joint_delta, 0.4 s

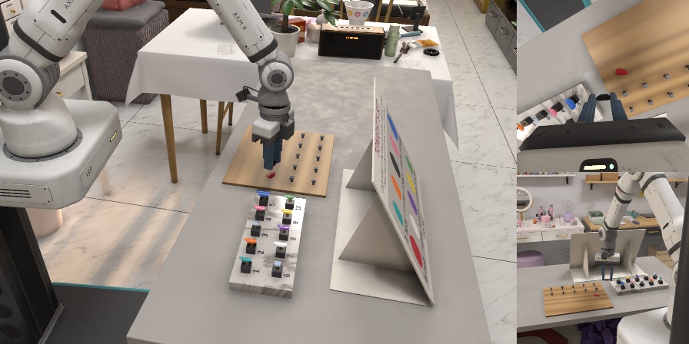R joints -8 38 109 0 33 34, 567 70 92, 0 0 -100, 45 89 0, 26. Torso joints 543. Base. Camera 606 -848 699, -6 82 -57, 100 9 1

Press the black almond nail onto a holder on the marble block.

R630485535498479790491 B500500500
